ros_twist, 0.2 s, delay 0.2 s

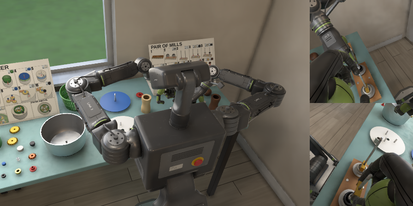R 304 -255 116, -27 0 -96, 0 100 -1, 14, tips 15 27 124, 15 67 125, 7 45 63, -10 42 56, -22 41 51. L 302 -97 218, -38 1 -92, 3 100 0, 24, tips 17 -19 107, 17 -74 108, 7 -44 74, -10 -41 66, -21 -39 60. Base. Camera -544 342 1079, 68 -30 -67, -35 -94 6

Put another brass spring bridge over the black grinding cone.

right_twist: {linear: {x: -0.003, y: -0.001, z: -0.071}, angular: {x: 0.00, y: 0.00, z: 0.00}}
right_gripper: {position: 0.000}
right_thumb: {thumb_x: 0.000, thumb_y: 0.000, thumb_z: 0.000}
right_index: {index_x: 0.000, index_y: 0.000, index_z: 0.000}
right_middle: {middle_x: 0.000, middle_y: 0.000, middle_z: 0.000}
right_ring: {ring_x: 0.000, ring_y: 0.000, ring_z: 0.000}
right_little: {little_x: 0.000, little_y: 0.000, little_z: 0.000}
left_twist: {linear: {x: 0.000, y: 0.000, z: 0.000}, angular: {x: 0.00, y: 0.00, z: 0.00}}
left_gripper: {position: 0.024}
left_thumb: {thumb_x: 0.000, thumb_y: 0.000, thumb_z: 0.000}
left_index: {index_x: 0.000, index_y: 0.000, index_z: 0.000}
left_middle: {middle_x: 0.000, middle_y: 0.000, middle_z: 0.000}
left_ring: {ring_x: 0.000, ring_y: 0.000, ring_z: 0.000}
left_little: {little_x: 0.000, little_y: 0.000, little_z: 0.000}
cmd_vel: {linear: {x: 0.000, y: 0.000}, angular: {z: 0.00}}
